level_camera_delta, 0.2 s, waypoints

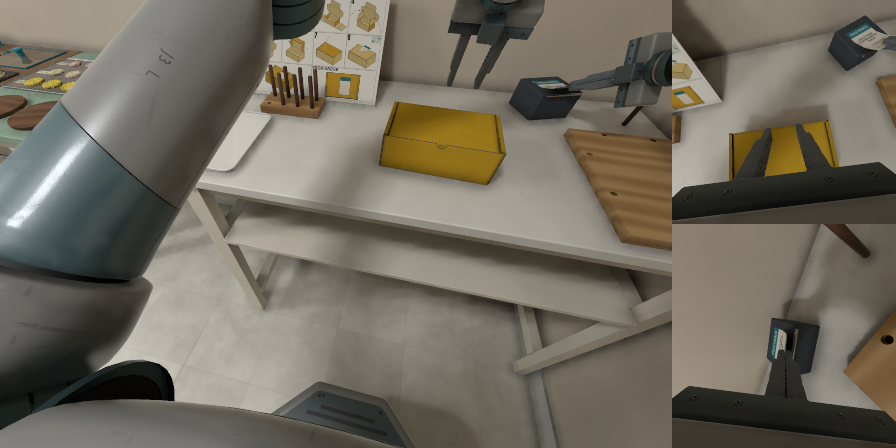R 620 302 709, -10 54 84, 6 84 -53, 0. L 277 244 607, 12 90 42, 96 1 -29, 45. Base. Camera 408, 0 77 64, 100 0 0

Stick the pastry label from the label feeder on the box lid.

R500444496510500501499 L500500500 B500500500
